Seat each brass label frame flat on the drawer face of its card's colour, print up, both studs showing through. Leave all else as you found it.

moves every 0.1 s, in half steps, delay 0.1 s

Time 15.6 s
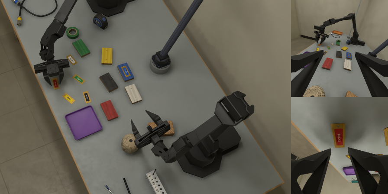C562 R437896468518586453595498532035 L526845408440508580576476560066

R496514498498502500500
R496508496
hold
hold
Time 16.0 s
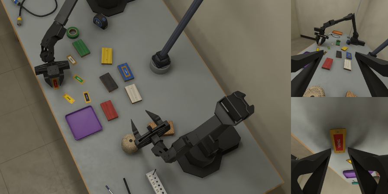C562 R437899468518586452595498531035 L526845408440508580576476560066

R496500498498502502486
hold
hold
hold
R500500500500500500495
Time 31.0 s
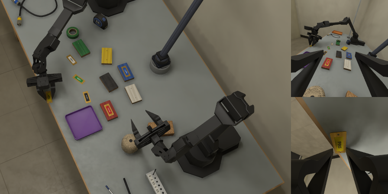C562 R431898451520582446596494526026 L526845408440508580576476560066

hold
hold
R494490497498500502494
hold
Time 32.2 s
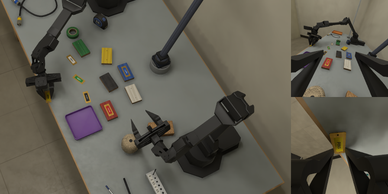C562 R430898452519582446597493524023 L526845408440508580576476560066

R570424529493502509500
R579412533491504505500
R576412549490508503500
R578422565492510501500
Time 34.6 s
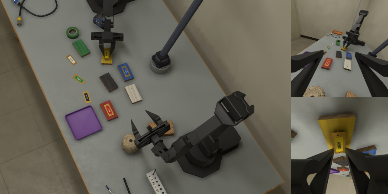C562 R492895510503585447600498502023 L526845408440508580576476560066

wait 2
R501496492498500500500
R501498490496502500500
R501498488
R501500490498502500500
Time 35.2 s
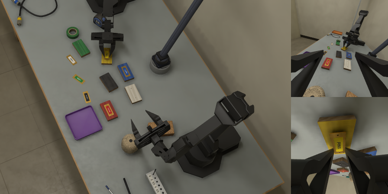C562 R492896510503585447600498502023 L526845408440508580576476560066

R501504492
R501506494500498500500
R501502494500498500500
hold
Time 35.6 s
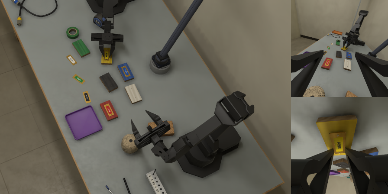C562 R491897510502585447600498502023 L526845408440508580576476560066

hold
R500502498500502500510
R500502498500500500505
hold
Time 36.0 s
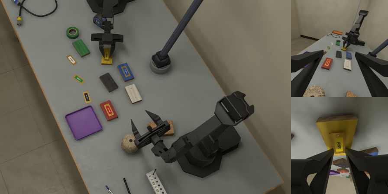C562 R491897510502585447600498502024 L526845408440508580576476560066

R498502498502500500500
R498498498500502498500
R501470490492502499500
R500442482482500500507
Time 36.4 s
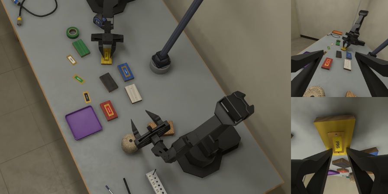C562 R492897510503585447600498502028 L526845408440508580576476560066

R493424467482492500500
R484422454486480501500
R469442439496472500500
R456460428502470496500
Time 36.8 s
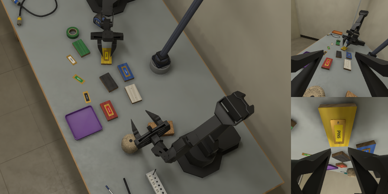C562 R491890507504583444600501509035 L526845408440508580576476560066

R449476423506466499500
R445482421506462499500
R445484423506460501500
R447488425506460503500
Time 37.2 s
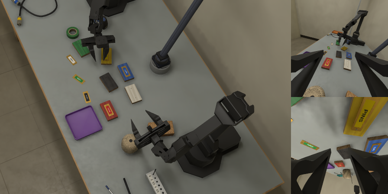C562 R483887497515585449595501530035 L526845408440508580576476560066

R448494429506460505500
R452496433505460507500
R455498440505462507500
R459498446505462507500
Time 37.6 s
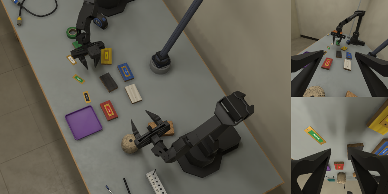C562 R476887486524587458586501551035 L526845408440508580576476560066

R462502452505462507500
R466504459505462507500
R471506465505464507500
R476506472505466507500
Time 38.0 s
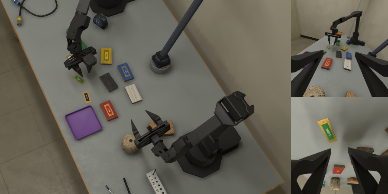C562 R470890479530590468572501569035 L526845408440508580576476560066

R486506479504470504500
R492506483502476504500
R495500488
hold
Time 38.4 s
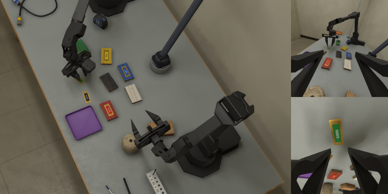C562 R468893476532592478559499581035 L526845408440508580576476560066

R497488490498498502500
hold
hold
R503502492
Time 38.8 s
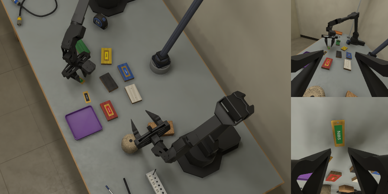C562 R467894476532592479557499582035 L526845408440508580576476560066

R505516494496500500500
R507522495
R506522497
R505516494498502500500
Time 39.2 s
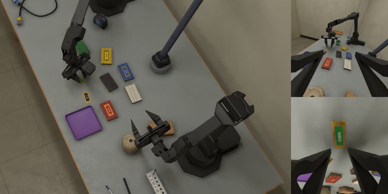C562 R467897476532592479557499582035 L526845408440508580576476560066

R503510494
R502504496
hold
R504502496498500500487
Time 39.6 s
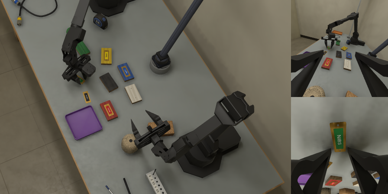C562 R467899476532592479557499582034 L526845408440508580576476560066

hold
hold
hold
R492500495500502502494
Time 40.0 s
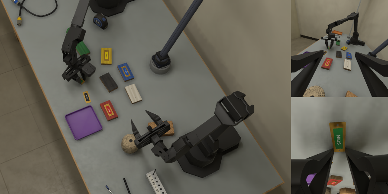C562 R467899475532592478558499582024 L526845408440508580576476560066

R473496489498510504500
R449494483498522504500
R424494479498532504505
R410494478498538502500
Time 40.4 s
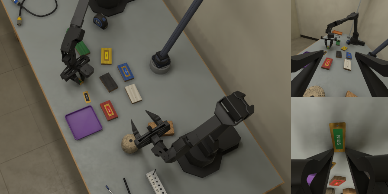C562 R464899474530592476563499578023 L526845408440508580576476560066

R404494477500540502500
R406496477500540502500
R406496479500540502500
R407496481500540502500
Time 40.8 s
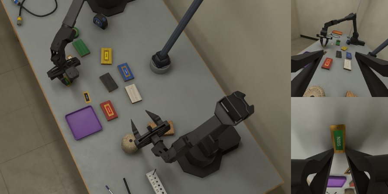C562 R450899471524593471579499561023 L526845408440508580576476560066

R407496485500540502500
R409498488500540500500
R409498486500540500500
R409498486500540502500
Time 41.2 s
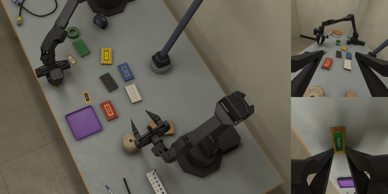C562 R436899469517593467591498541023 L526845408440508580576476560066

R409498488502540502500
R421498491502534502500
R440494493500524502500
R462492495500512500510
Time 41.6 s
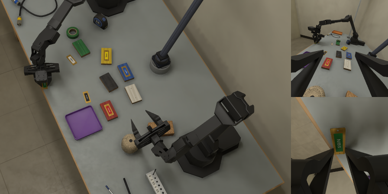C562 R423899467510593465598497520023 L526845408440508580576476560066

R482492494499504494500
R494492495499500492500
hold
hold
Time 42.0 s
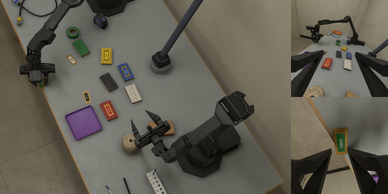C562 R420899467511593464599494516033 L526845408440508580576476560066

R500492496498498500492
hold
hold
hold
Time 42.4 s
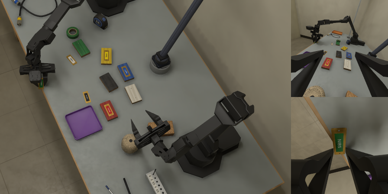C562 R420899467512593464598493517025 L526845408440508580576476560066

hold
R498492496500500500496
hold
R498492496498500496495
R498492496499498488500
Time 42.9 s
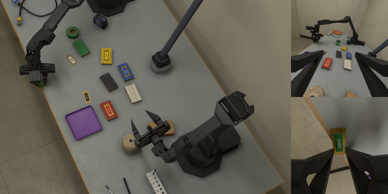C562 R420899467513593465598493516023 L526845408440508580576476560066

R502486496
R510472499496500502500
R519462508495502514500
R529452517494502520500
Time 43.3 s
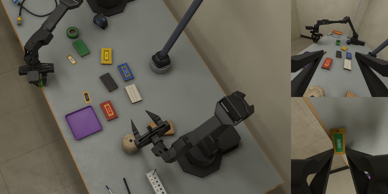C562 R421899468516592465598489516023 L526845408440508580576476560066

R540438524494496520500
R558426525493490511500
R559414534489484509500
R558414551489480507500
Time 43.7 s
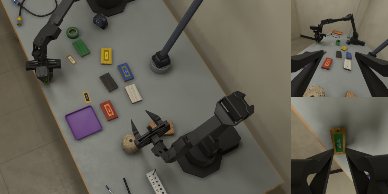C562 R428896473511593466598495519023 L526845408440508580576476560066

R558422570489480505500
R567432578490478503500
R575444585490478503500
R576452589490478503500
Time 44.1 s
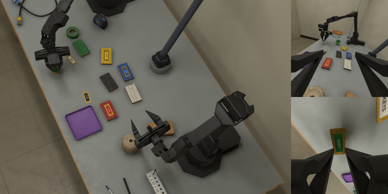C562 R437890485514593466595497531023 L526845408440508580576476560066

R574460589492478503500
R571468585492478503500
R565476578492480503500
R560482572492482503500
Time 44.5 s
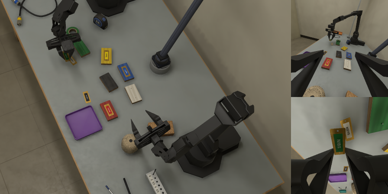C562 R449887500519592467590497543023 L526845408440508580576476560066

R554486565492484503500
R549488559492486503500
R544492550494488503500
R538496544494490503500
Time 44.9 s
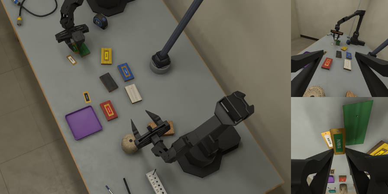C562 R458888512522592467585499552023 L526845408440508580576476560066

R531504533494492501500
R522516524496492502500
R513520515498494500500
R505516507500498500500
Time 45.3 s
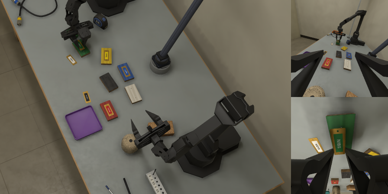C562 R463891518523592468582499557023 L526845408440508580576476560066

R504512502
hold
R500502498
R500498498500500500500
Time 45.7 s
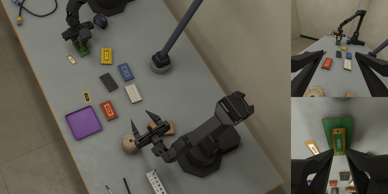C562 R464893519524592469582498557023 L526845408440508580576476560066

hold
hold
R499498492498500498500
R499500488496502498500
R497502486
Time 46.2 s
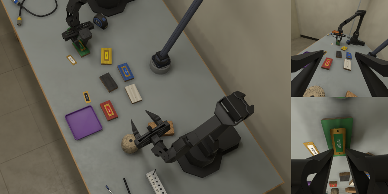C562 R464894519524592470582497557023 L526845408440508580576476560066

R497502488496502498500
R497506492498502498500
R499510494500500498500
R498510496502500500500
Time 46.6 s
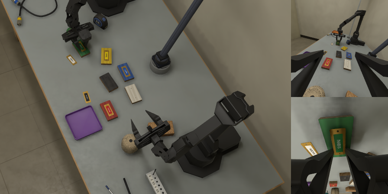C562 R464895518526591469583496556024 L526845408440508580576476560066

hold
hold
R495490493496500502500
R493474491492500503500
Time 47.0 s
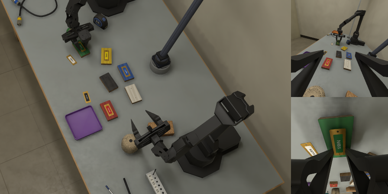C562 R464895518526591469583496556023 L526845408440508580576476560066

R493470489
hold
R493474489492500503500
R493478487
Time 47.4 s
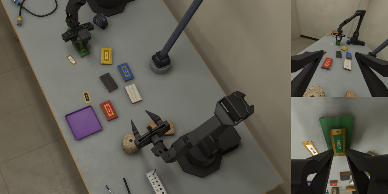C562 R464894518526591468583496556023 L526845408440508580576476560066

R493486489
R495496491496500502500
R497506494500500500500
R498514498502502498500
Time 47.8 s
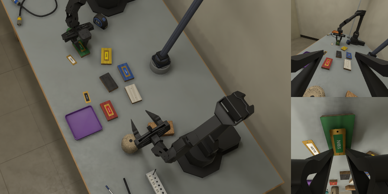C562 R464894517526591467582497557023 L526845408440508580576476560066

R498512498502502498500
hold
hold
R498504496500500500510
R498504498500500500505
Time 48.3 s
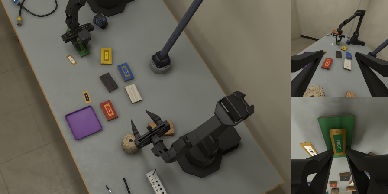C562 R464896518527591468582496557023 L526845408440508580576476560066

hold
hold
R494486495496500504500
R491454489487500507500
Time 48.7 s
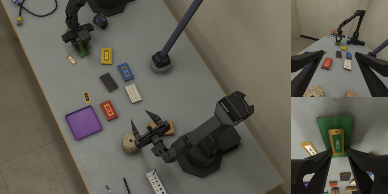C562 R464896517527591468582496557028 L526845408440508580576476560066

R484430478483498510507
R475416466485496511500
R466434453491492507500
R461466442498490502500
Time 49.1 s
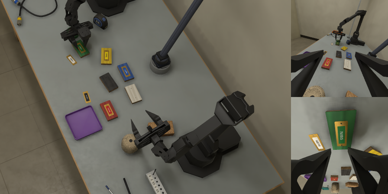C562 R462889515524590464581501558035 L526845408440508580576476560066

R459496440502490500500
R461514442502492500500
R467516449502494500500
R472516457500494502500
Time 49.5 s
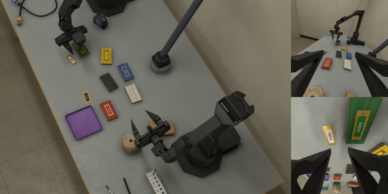C562 R457889507526591467578500562035 L526845408440508580576476560066

R477516466
R480516472
R484512476496498502500
hold
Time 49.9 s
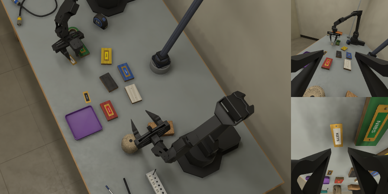C562 R455893502527591469577499564035 L526845408440508580576476560066

hold
hold
hold
R496506496498502502500
R498522500
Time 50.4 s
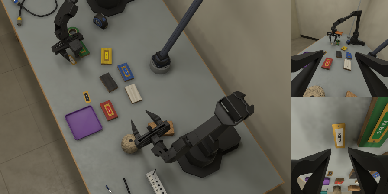C562 R454894502528591469576499565035 L526845408440508580576476560066

R500528502500502500500
R502526502
R500516498
R498510496
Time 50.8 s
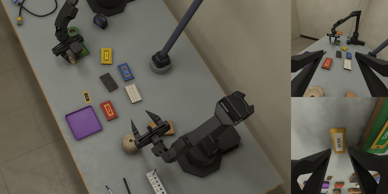C562 R454899502527591470576499564035 L526845408440508580576476560066

R498506496
R500506498498500502487
hold
R502506498500500500500
